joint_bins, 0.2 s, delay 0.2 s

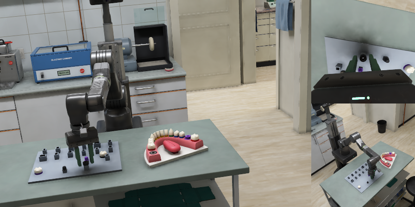R joints 5 59 34 0 86 -22, 756 -124 922, 0 0 -100, 29 -96 0, 36. Torso joints 377. Base. Camera 2191 44 1567, -95 7 -30, 10 99 -8

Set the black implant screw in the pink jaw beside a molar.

128 128 128 128 128 128 9 128 128 128 128
